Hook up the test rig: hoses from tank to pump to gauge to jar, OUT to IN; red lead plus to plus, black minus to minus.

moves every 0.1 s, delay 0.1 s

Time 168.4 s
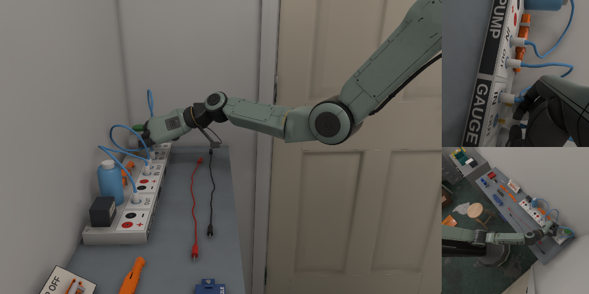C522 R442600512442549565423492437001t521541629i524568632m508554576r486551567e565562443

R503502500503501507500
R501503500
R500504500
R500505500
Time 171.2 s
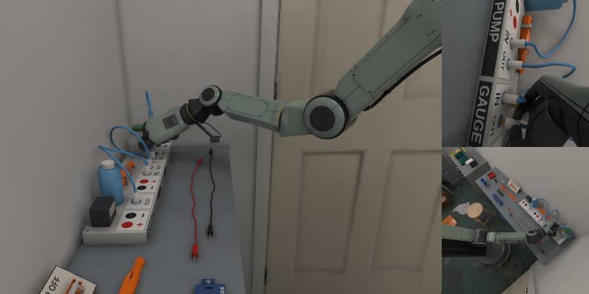C522 R443603512451561562422501437001t521541629i524568632m508554576r486551567e560558445

R499510500t505527484i506474481
R500513499
R500515499
hold
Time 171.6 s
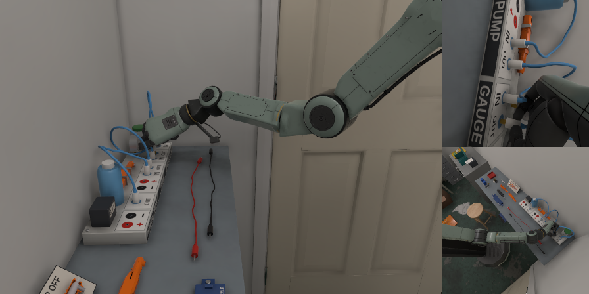C522 R443603512451561562422501437001t519541629i524568632m508554576r486551567e560558446

hold
R500506500
R500500500
R500499500
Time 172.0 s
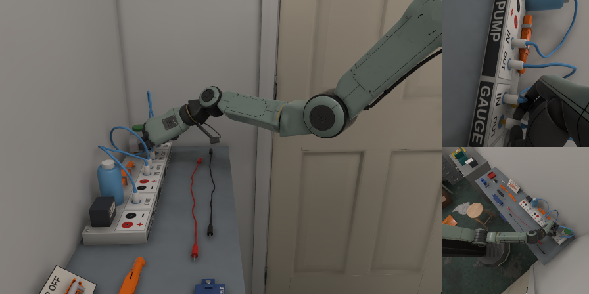C522 R443603512451562562422501437001t519541629i524568632m508554576r486551567e560558446

hold
hold
hold
R500502500
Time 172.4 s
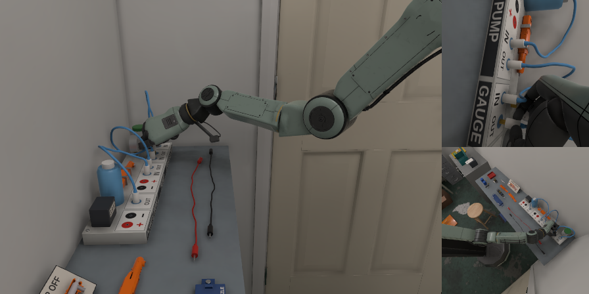C522 R443603512451562562422501437001t520541629i524568632m508554576r486551567e560558445

R500503500t506526485i506475482
Rt505520489i504482487m500499503r500499503
Rt503507496i501496495m500498509r500499506
Rt502498499i499506498m500499508r500496509
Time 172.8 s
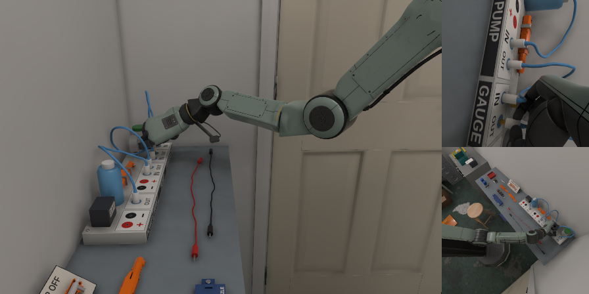C522 R443603512451561562422501437001t520541629i524568632m508553578r487551569e560558445

Rt502496500i499507499m500500507r500497509
Rt502496501i499507500m499501504r500499509
Ri499505500r500501504
Rm500500503r500501501
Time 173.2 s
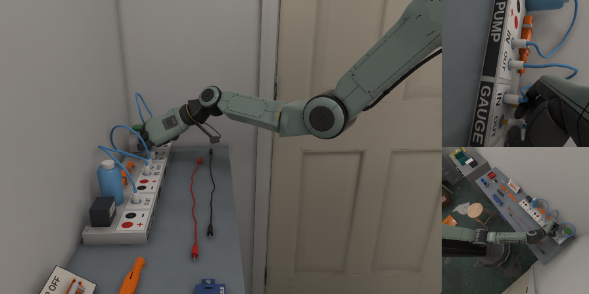C522 R443604512451562562422501437007t522538629i524576630m508553587r487548581e560558445

R500499500r500500499
R499493502
R499488503499500501500m500500501
R499490502i500499500
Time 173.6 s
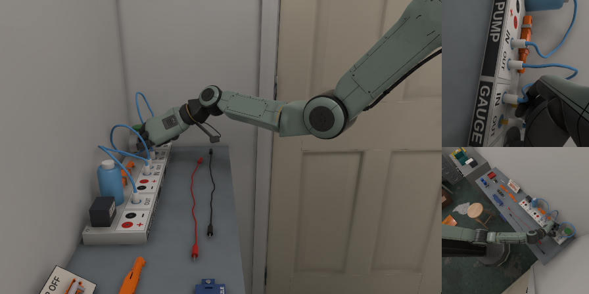C522 R443602512451561562422501437009t522537629i523578630m508553589r487548580e560558446

Ri500498500
hold
hold
Rt500504499i501496500
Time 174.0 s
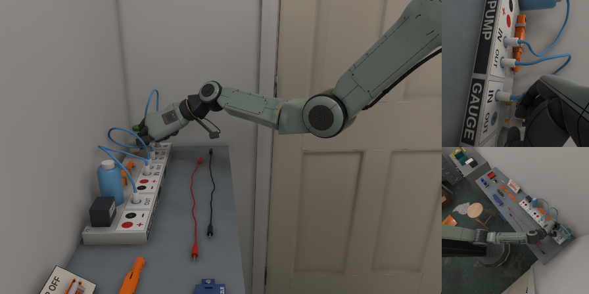C522 R443600512450562561422500437008t522537629i523576630m508553589r487548580e560558446

Ri501495500
Rt500503500
Ri500495500
Rt500502500i500495500
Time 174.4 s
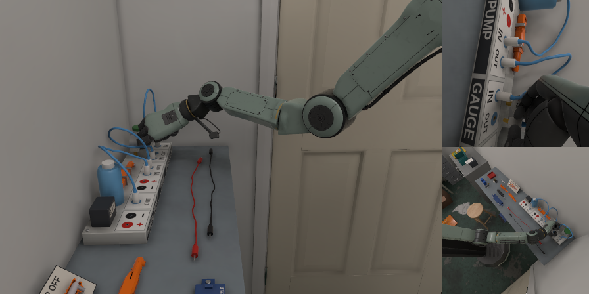C522 R443600512450562561422500437002t522540629i524571630m508553589r487548580e560558446

Rt500503500i500495500
Rt500504500i501495500
Rt500504500i501495500
Rt500504500i501495500
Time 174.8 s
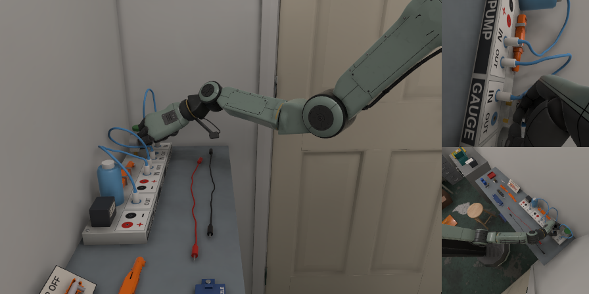C522 R443600512450562561422500437000t522544629i525565631m508553589r487548580e560558446

Rt500504500i501495499
R500502500t500504500i500496499
R500504500t500505500
R500506500t500506499
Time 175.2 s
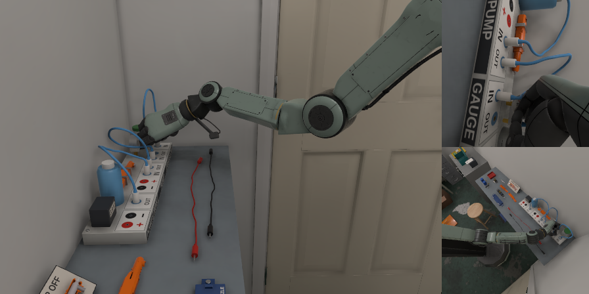C522 R443601512450562561422500437000t522547630i525562631m508553589r487548580e560558446

R500507500t500506499
R500508500t501507498
R500509500t501504497i501496497r500500499
R500509500t502511493i502489493m500500497r500500497
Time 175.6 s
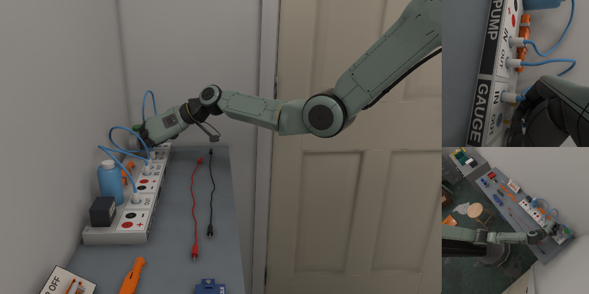C522 R443603512450562561422500437000t522549630i525563632m508553589r487548580e560557446

R500508500t503518487i504482487m500499496r500500496
R500509500t504523484i503478483r500500496
R501510500i502480485m500500496r500500496
Rm500500496r500500497
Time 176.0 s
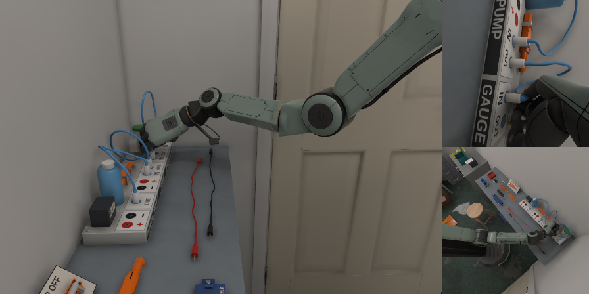C522 R443605512450562561422499437000t520550628i526561630m508552586r487548576e560557447

Rm500500496r500500497
Rm500500496r500501497
Rm500500496r500501497
Rm500500496r500501497
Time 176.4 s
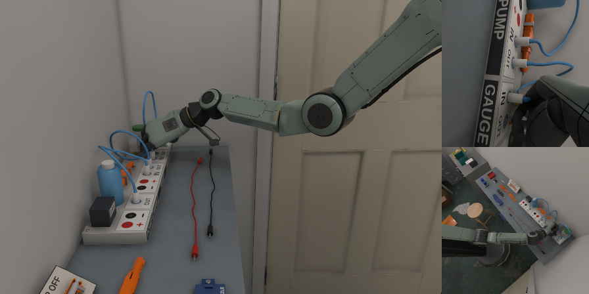C522 R443606513450562561422499437000t520550628i525561630m508552580r487549571e560557447

Rm500501497r500501497
Rm500501498r500501498
Rm500502498r500502498
Rm500501499
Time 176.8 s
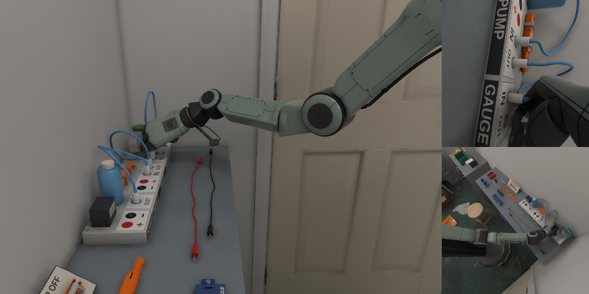C522 R443606513450562561422499437000t520550628i525561630m508553576r487550568e560557447

hold
hold
hold
hold
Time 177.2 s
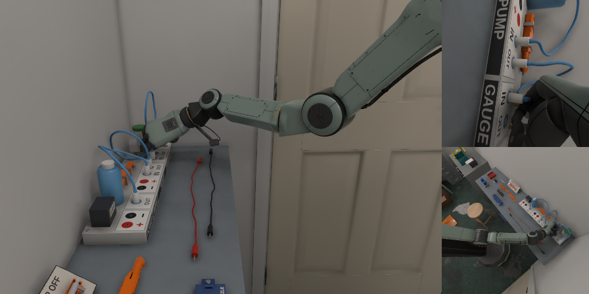C522 R443606513450562561422499437000t520550628i525561630m508554576r487552567e560557447

hold
hold
hold
hold
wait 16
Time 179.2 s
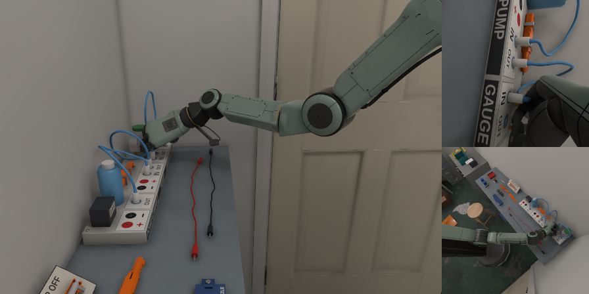C522 R443606513450562561422499437000t520550628i525561630m508554576r487552567e560557447

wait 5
R500503500
R500501500500500500500t505516489i503485489m500499502r500499502
R499500500501498501500t504502496i501500496m500498507r500499506
R497499501504495501500t502489500i498513500m500500509r500497511
R497498501506493502500t502486502i497516501m500501509
R497496501507491502500i497516502m500500507r500499506
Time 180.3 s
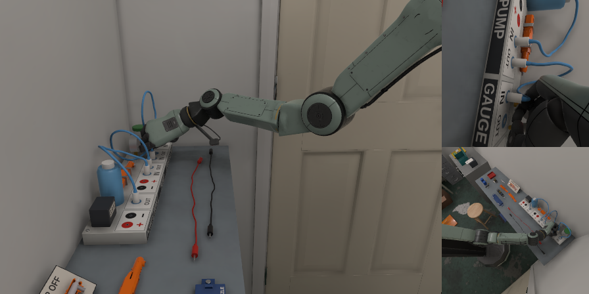C522 R442605513447560560425500433000t522545627i525568629m508553584r487549576e559556448

R497494501507490503500t500494501i498510501
R497494502507489503500i499506500
R497496502507489503500
R497498502507489503500i499503501
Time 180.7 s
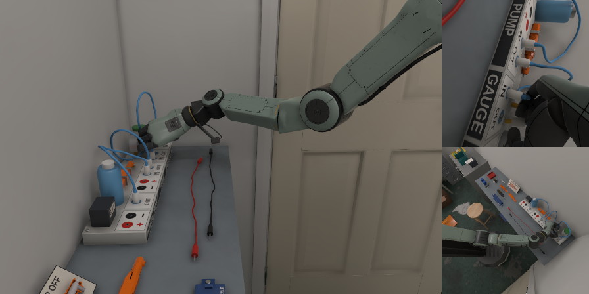C522 R440603513435551557437505423011t522536629i523580630m508553589r487549579e559554451

R496499501507490503500i499501501
R497500501505492502500
R498501500503496501500i499500501
R499501500
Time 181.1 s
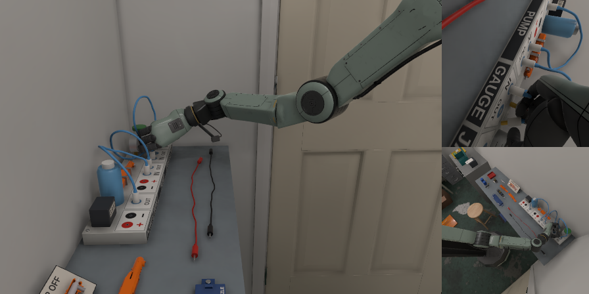C522 R439602514426543551448510415011t522536629i523580630m508553589r487549579e557551455

Ri500499501
hold
Ri500499501
Ri500499500
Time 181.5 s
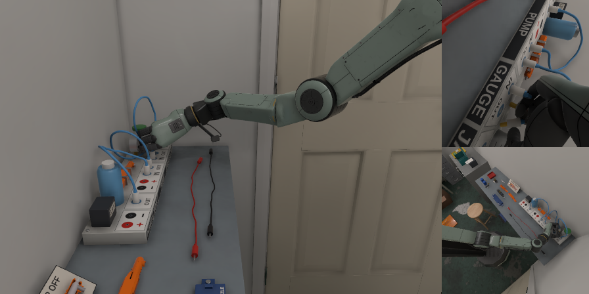C522 R439602514426543551448511415011t522536629i523579631m508553589r487549579e557551455

R499501500500500500500i500498500
hold
R501497500
R503491499i500499499
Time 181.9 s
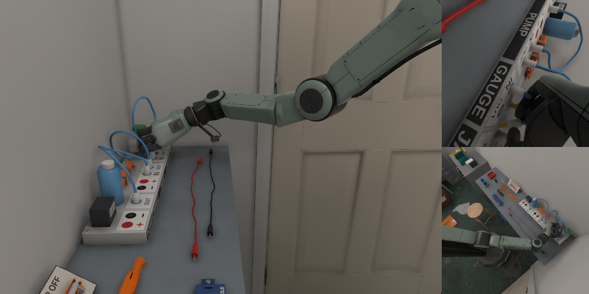C522 R439602513426543551448510415010t522536629i523577631m508553589r487549579e557551455

R504484497
R503479495500501501500
R501477491499502503500
R499477488498503505500i500501500
